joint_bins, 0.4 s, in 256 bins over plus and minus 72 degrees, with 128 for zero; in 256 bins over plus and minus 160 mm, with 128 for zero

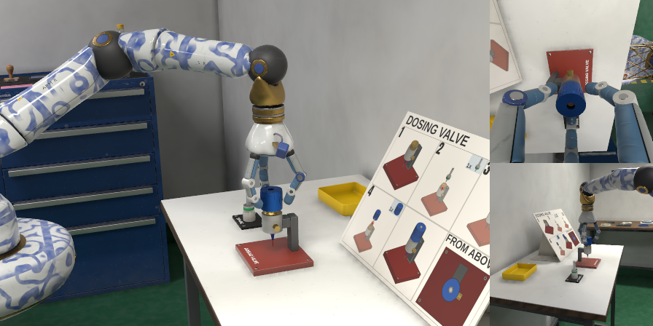R joints -16 57 -68 72 52 83 171, 590 -172 949, 0 0 -100, -78 62 0, 50, tips 0 -33 146, 29 16 147, -29 16 146. Torso joints 486. Camera 144 -1215 1351, 34 90 -28, 93 -36 -4

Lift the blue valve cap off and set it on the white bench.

128 128 128 129 128 128 126 70 128 133 128 124 125 128 131 126 128 128
